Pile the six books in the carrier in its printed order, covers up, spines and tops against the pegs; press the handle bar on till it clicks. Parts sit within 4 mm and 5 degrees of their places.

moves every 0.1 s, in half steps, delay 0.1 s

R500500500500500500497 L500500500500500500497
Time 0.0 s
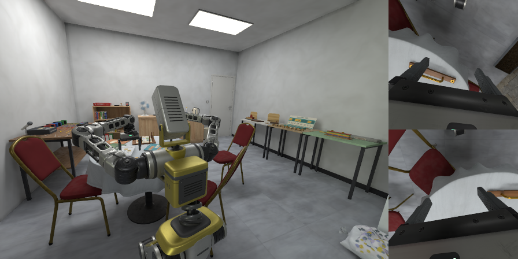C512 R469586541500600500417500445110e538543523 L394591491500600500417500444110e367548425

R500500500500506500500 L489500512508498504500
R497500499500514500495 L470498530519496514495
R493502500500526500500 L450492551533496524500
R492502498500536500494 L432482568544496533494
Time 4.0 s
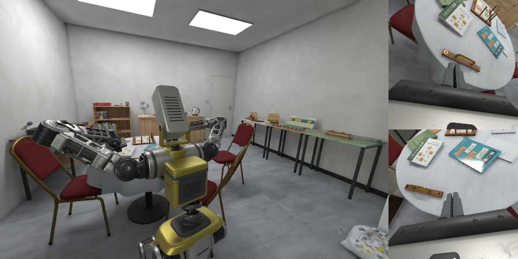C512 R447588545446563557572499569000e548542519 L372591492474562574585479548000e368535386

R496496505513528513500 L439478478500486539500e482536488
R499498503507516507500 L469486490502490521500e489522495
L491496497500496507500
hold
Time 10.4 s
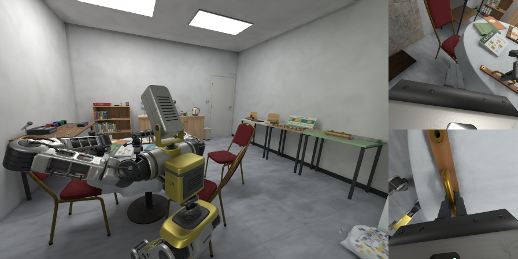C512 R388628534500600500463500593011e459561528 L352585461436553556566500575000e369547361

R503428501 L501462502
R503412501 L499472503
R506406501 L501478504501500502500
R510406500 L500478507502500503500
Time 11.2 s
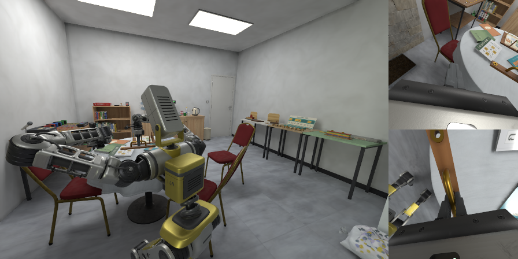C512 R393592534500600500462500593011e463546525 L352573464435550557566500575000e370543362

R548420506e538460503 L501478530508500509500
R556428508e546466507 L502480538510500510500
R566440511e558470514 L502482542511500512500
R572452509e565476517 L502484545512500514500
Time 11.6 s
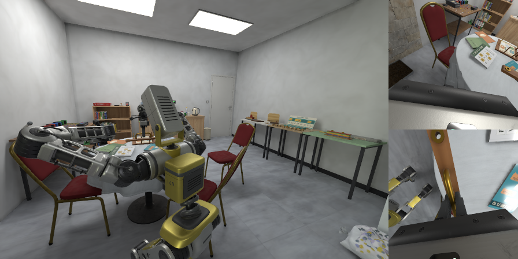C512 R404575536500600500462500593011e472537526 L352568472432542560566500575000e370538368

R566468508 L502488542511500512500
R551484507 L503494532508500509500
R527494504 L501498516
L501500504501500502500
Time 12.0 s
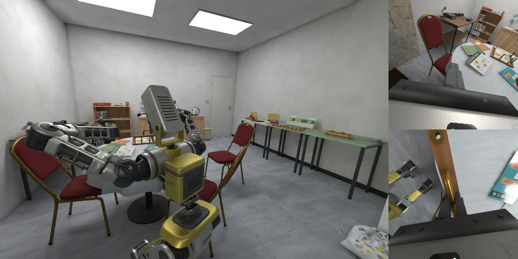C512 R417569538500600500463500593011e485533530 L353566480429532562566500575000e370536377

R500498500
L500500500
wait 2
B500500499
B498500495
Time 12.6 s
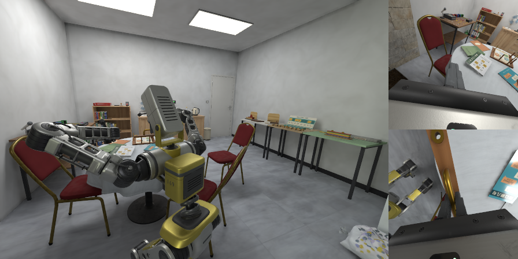C512 R417569538500600500462500593011e486533530 L353566480429531563566500575000e369536378

B497500490
B495500484
B493500479
B492500474
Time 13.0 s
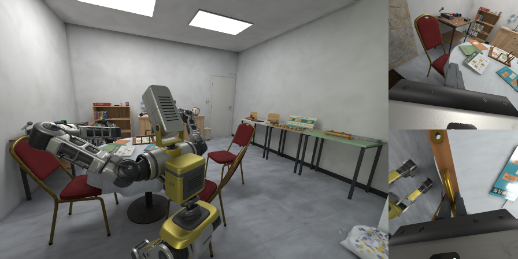C512 R421569539500600500465500594011e490533529 L355566483430531565568500573000e369536380

R503498501 B491500469
L501500502500502500500 B489501463
B487501458
B486501454
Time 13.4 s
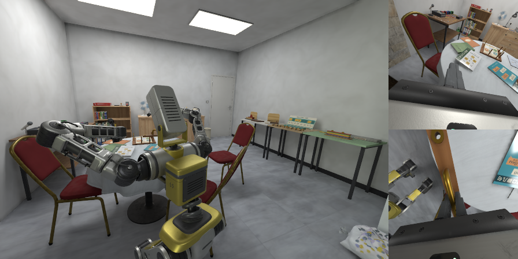C512 R436569541500600500474500597011e503533524 L365566491437531571575500566000e369536388

B485500450
B483500446
B482501442
R502498499 B481501438
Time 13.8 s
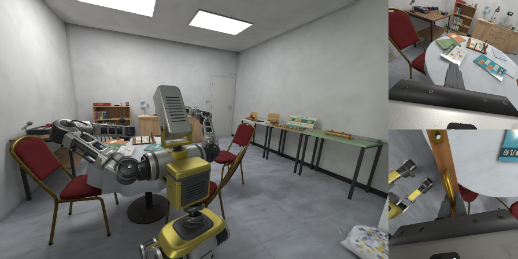C512 R459569541500600500489500599011e523533515 L381566503449531580584500554000e369536400

L500500500 B480501434
L501500502 B479502431
B478502428
B477502425
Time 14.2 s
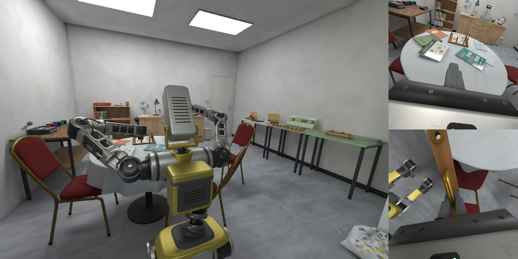C512 R490569536500600500509500600011e547533497 L406566514466531589593500536000e373536416

R502500499 B476501423
B475501421
L502500499 B475502419
B475502418
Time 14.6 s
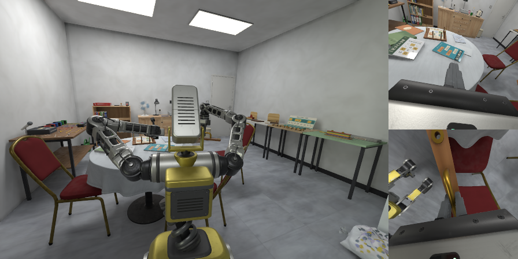C512 R524569522500600500533500595011e570534471 L437566521488531594599500513000e382536433

B475502417
B474502416
B474502415
B474502415
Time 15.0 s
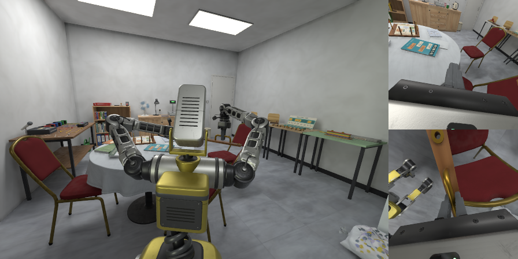C512 R555569499500600500556500583011e587534437 L471566520512531594599500487000e396536449

B474502416
B474502417
B475502417
B475502418
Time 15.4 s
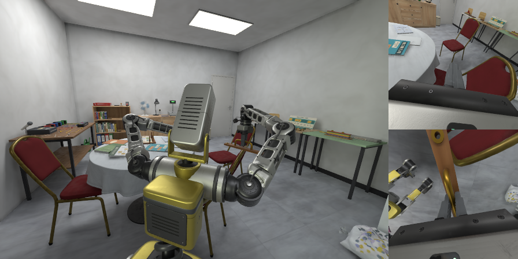C512 R582569463500600500577500563011e595534390 L508566508539531587591500459000e418536463

B476502420
B476502422
B477502425
B478501427
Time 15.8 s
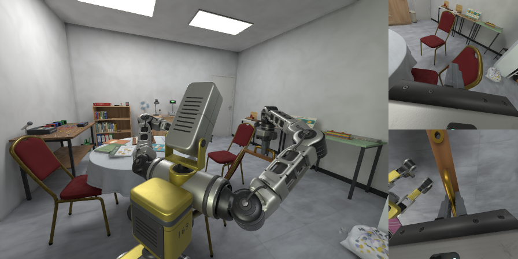C512 R595569433500600500589500545011e593534364 L532566492557531576580500440000e432536467

B479501430
B479501433
R498498501 B480501437
L498498501 B482501440
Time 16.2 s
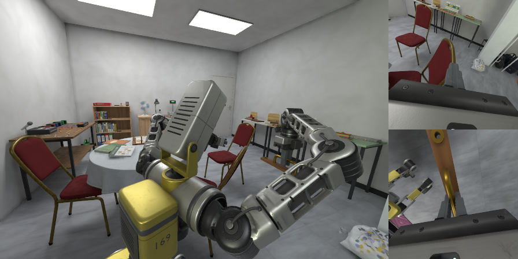C512 R602569400500600500597500525011e584534333 L553566472572531562565500424000e449536469

B483501444
L498500501 B484501448
B485501453
B487501458
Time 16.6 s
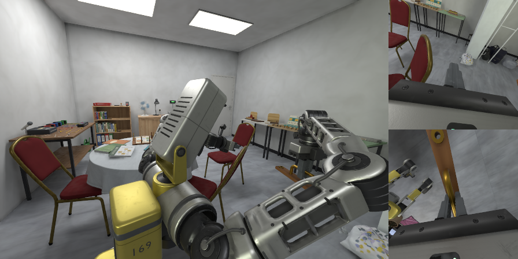C512 R601569373500600500600500508011e573533310 L565566452582531548551500414000e463536468

B489500462
B490500467
R501500502 B491500472
R499498503 L498500501 B493500477
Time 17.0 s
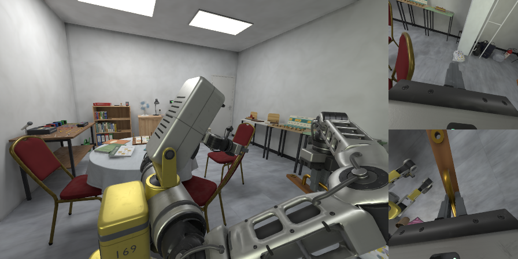C512 R598569355500600500600500496011e562533296 L572566438587531538540500409000e472536466

B495500482
R501500502 L499500503 B496500488
B498500493
hold
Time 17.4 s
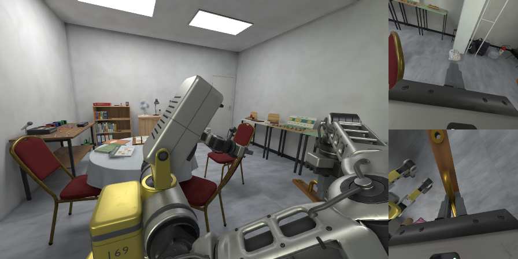C512 R596569347500600500599500490011e557533290 L575566431589531533535500406000e476537464

hold
hold
hold
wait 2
B503500501
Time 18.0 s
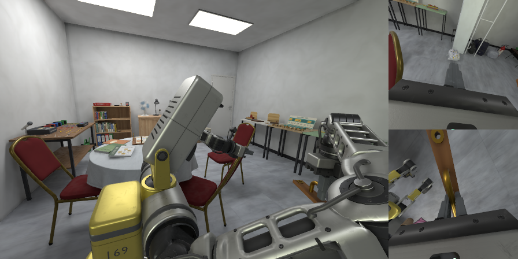C512 R596569347500600500599500490011e557533290 L575566431589531533535500406000e477537464

B507500502
B511500502
B514500503
B518500504
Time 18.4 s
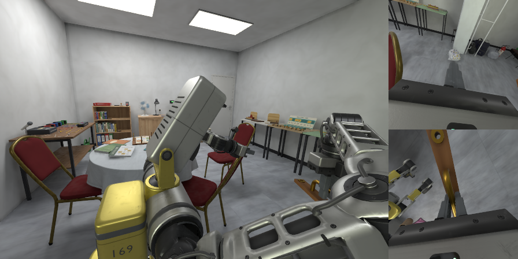C512 R599569349500600500600500490011e559533291 L578566433589531533535500406000e479537465

B522500505
B526500505
B529500506
B533500507
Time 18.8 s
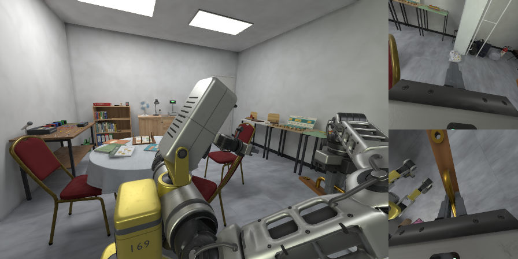C512 R609569354500600500600500492011e569533296 L586566438588531535537500407000e486537469

B536501508
B539501509
B543500509
B546500510
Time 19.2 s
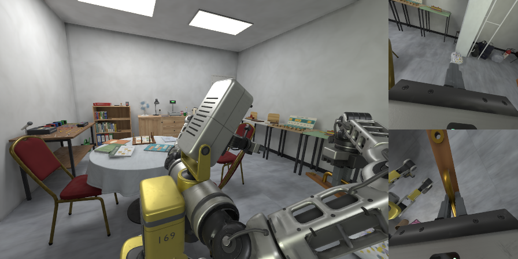C512 R624569364500600500600500494011e585533304 L599566447587531537539500408000e497537475

B549500510
B551501511
B554501512
B557501513
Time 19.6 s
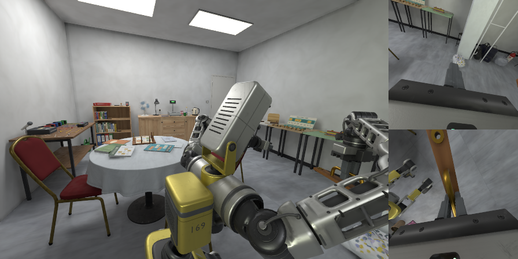C512 R644569377500600500600500497011e606533316 L616566459586531540542500409000e513537484

B560500513
B562500513
B564501514
B565501514
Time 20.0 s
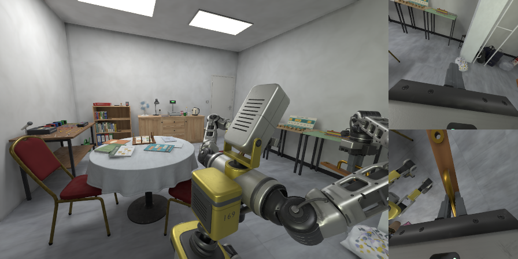C512 R668569394500600500600500501011e632533331 L636566475585531543546500411000e532537495

B567501515
B569501515
B571501515
B572501515
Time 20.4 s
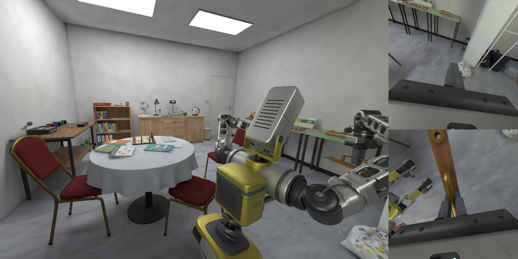C512 R693569415500600500600500506011e660533350 L658566494582531547550500413000e553537509

B572501516
B573501516
B574501516
B575501516
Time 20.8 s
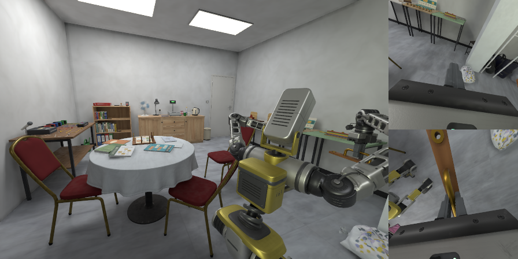C512 R720569438500600500599500511011e689533371 L681566516580531551554500416000e575537525

B575501516
B575501516
B574502517
B574502517
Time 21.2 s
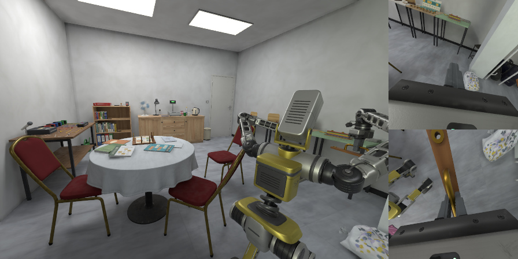C512 R746569463500600500599500516011e719533395 L703566539577531555558500419000e597537543

B574501516
B573501515
B572501515
B570501515
